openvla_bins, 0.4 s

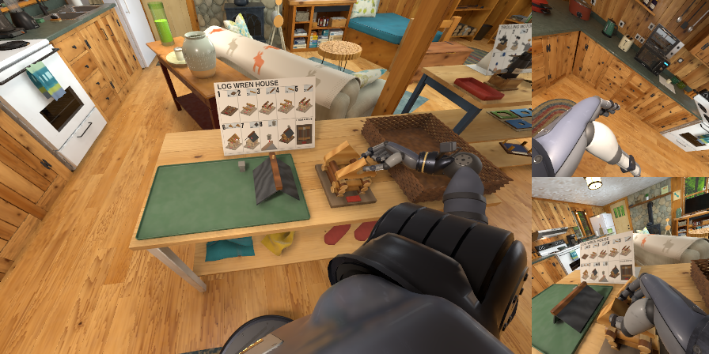R 316 -44 632, -81 39 44, -13 -85 52, 11, tips 17 28 124, 16 63 126, 7 45 62, -10 43 56, -22 42 50. L -578 66 102, -46 -29 84, 74 -65 18, 96, tips 15 12 123, 21 -106 124, 4 -106 125, -13 -107 122, -28 -104 102. Base. Head -36 48. Camera 622, -1 -65 -76

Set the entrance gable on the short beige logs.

128 130 131 130 128 128 0 128 128 128 128 128 128 128 128 128 128 128 128 128 128 128 128 128 128 128 128 128 255 128 128 128 128 128 128 128 128 128 128 128 128 128 128 128 128 128 128 128 128
